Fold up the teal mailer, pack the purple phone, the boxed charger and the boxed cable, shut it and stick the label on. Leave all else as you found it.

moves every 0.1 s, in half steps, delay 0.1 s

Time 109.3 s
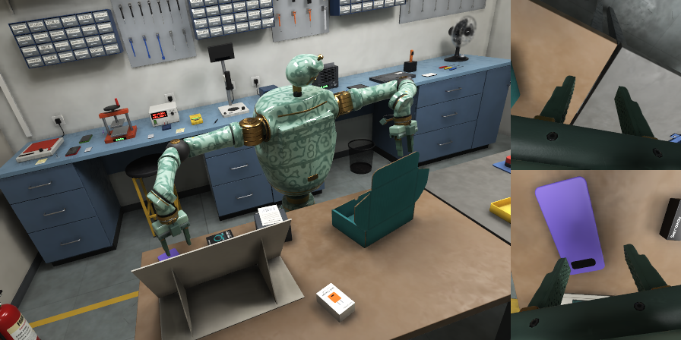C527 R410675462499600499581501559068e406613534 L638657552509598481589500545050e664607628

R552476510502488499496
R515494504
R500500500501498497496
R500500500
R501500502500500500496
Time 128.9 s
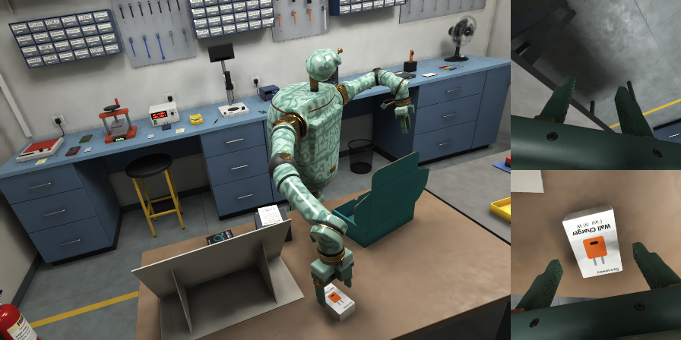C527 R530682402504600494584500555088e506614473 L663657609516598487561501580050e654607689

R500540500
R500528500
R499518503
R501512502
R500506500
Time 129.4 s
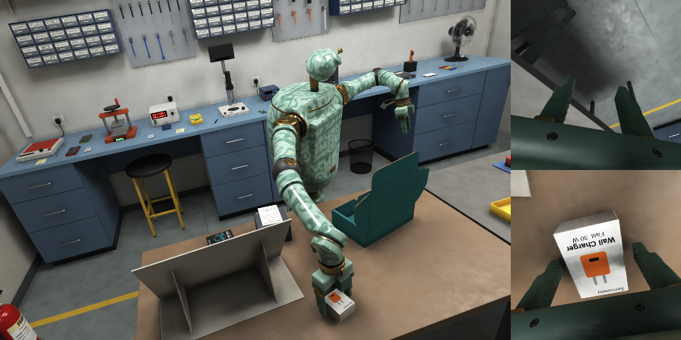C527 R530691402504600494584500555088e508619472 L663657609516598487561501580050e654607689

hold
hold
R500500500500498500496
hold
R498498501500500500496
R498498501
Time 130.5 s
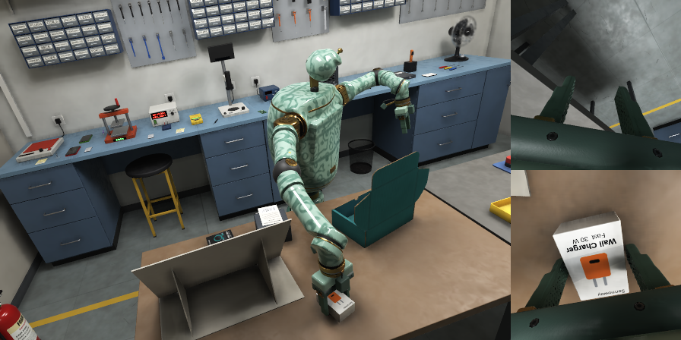C527 R530691402504600494583500555072e509619472 L663657609516598487561501580050e654607689

hold
R500500500500500500496
R498500501
R498498501500500500496
hold
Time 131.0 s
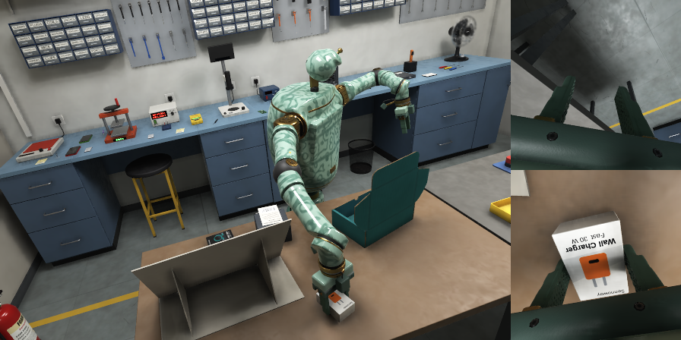C527 R530691402504600494583500555064e509619472 L663657609516598487561501580050e654607689

R500498500500500500496
hold
R501500502500500500496
hold
hold
hold
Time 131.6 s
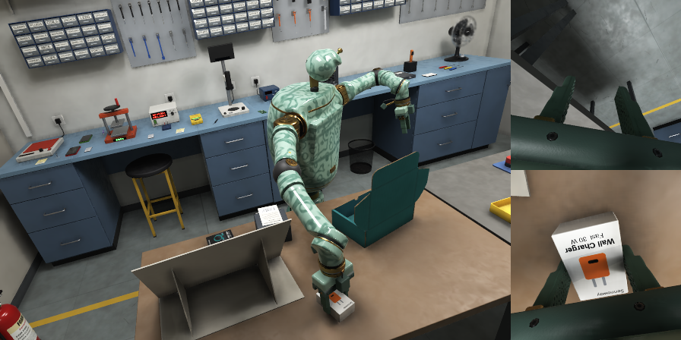C527 R530691402503600494583500555060e509619472 L663657609516598487561501580050e654607689

R498492505e487484502
R497484513
R498470528
R499460543
R504458563
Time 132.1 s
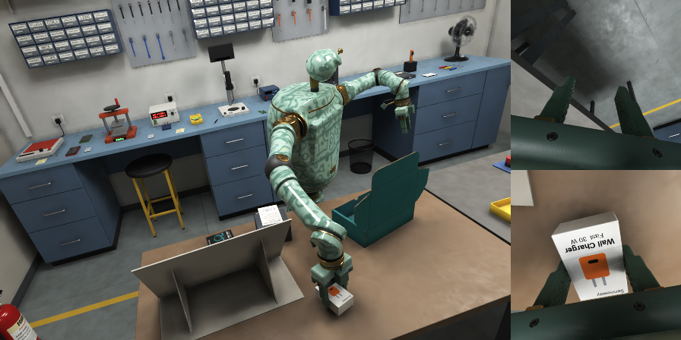C527 R530687406503600494583500555060e502615473 L663657609516598487561501580050e654607689

R509460581
R511462595
R508464601
R498466604
R489464604
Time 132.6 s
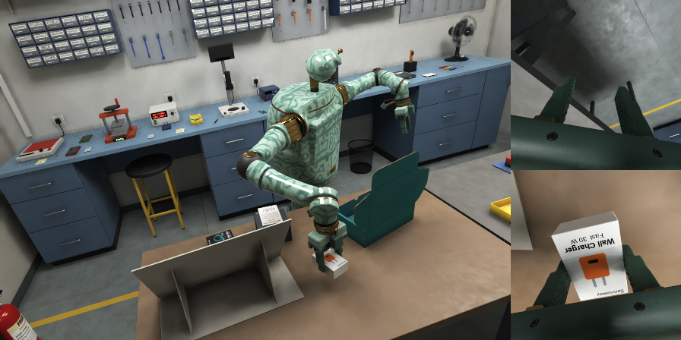C527 R532677429504600493583500555060e480613481 L663657609516598487561501580050e654607689

R484464604
R484464602
R487464600503502501500e459530538
R496468596e471520528
R527478581503502501500e496496502
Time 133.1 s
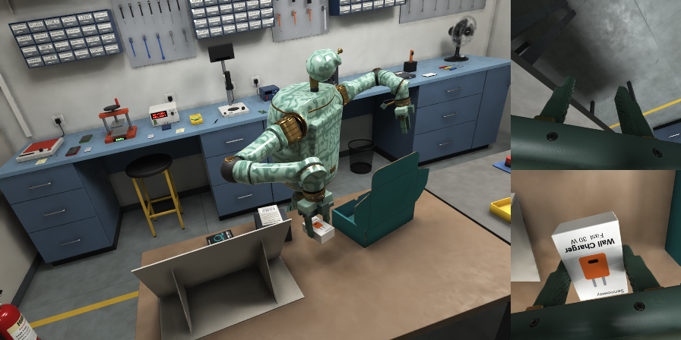C527 R529667457504600493584500555060e464620492 L663657610516598487561501580050e654607689

R555486566e524480477
R581492556501502502500
R594496550500502500500
R598500550502502499500
R600498549502504499500
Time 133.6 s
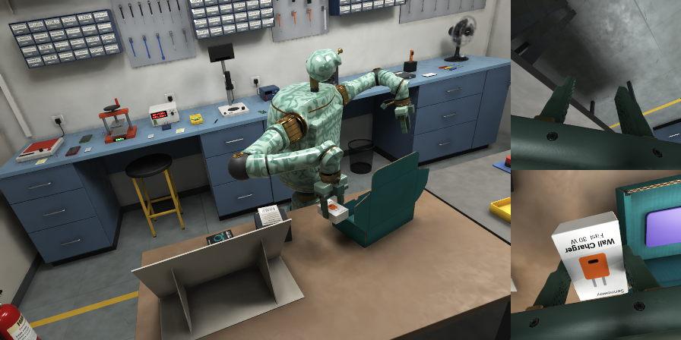C527 R547665473503600494585501553060e472615486 L663657609516598487561500580050e654607689

R600498549
R602498548e605460459
R602498548501502497500e609460468
R602498548499504498500e615462479
R599500547
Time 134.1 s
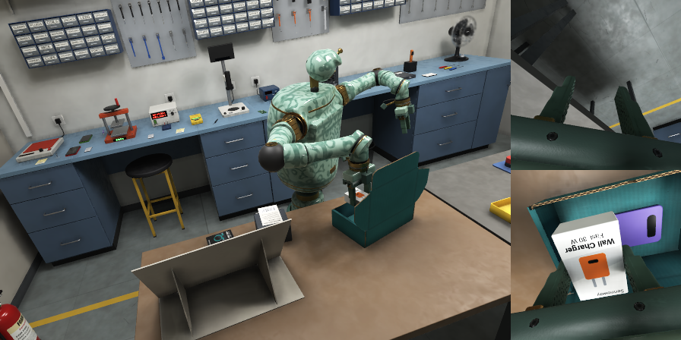C527 R577665488503600494587501550060e505602473 L663657609516598487561500580050e654607689

R596502541
R581508524
R562514507501502497500
R538516495
R519512488
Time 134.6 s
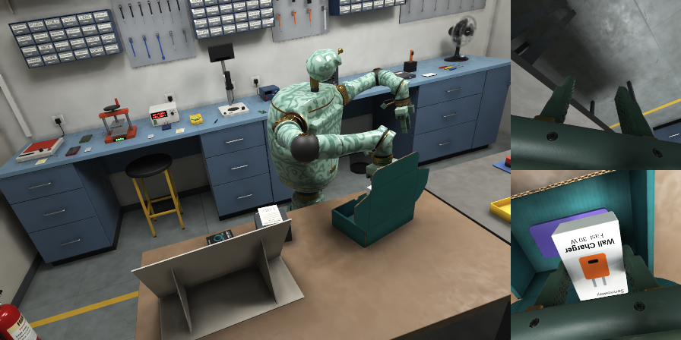C527 R595668493503600494587500549060e526600474 L663658609516598487561501580050e654607689

R506506490
hold
R500500500
hold
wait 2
R501516502
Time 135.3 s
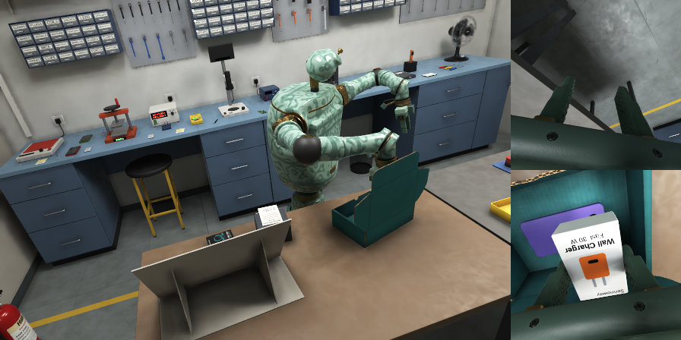C527 R596669492504600494587500549060e526601474 L663658609516598487561501580050e654607689

R503538501
R503558501
R501568502
R500558500
R500540500
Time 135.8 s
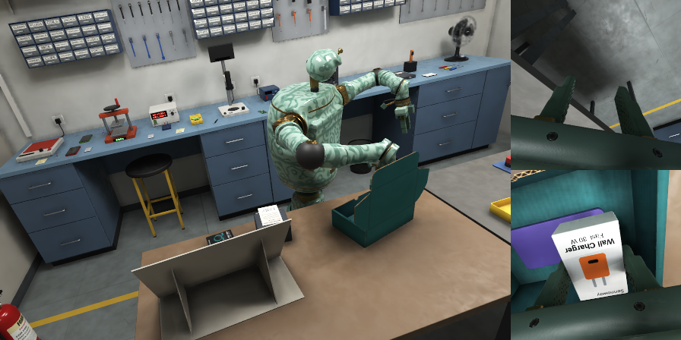C527 R597682492503600494587500549060e529609473 L663658609516598487561501580050e654607689

R498524501
R498516501
R498510501
R500506500500500500517
hold
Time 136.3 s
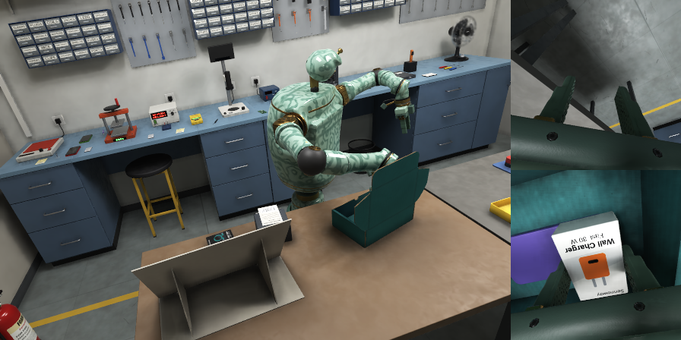C527 R597688492504600494587500549060e529611473 L663657609516598487561501580050e654607689

hold
R498500501
hold
hold
hold
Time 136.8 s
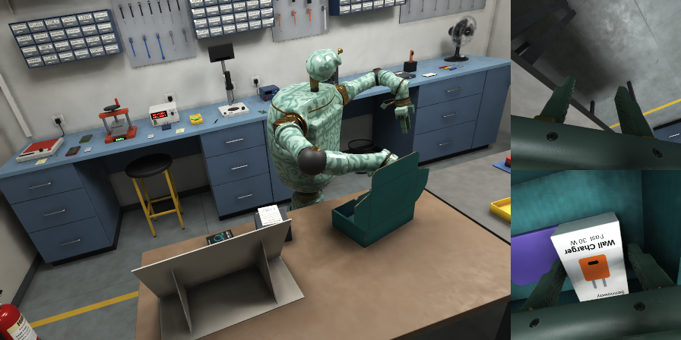C527 R597688492504600494587500549077e529612473 L663657610516598487561501580050e654607689

R500480500
R498458501
R498430501
R495410503
R479412512
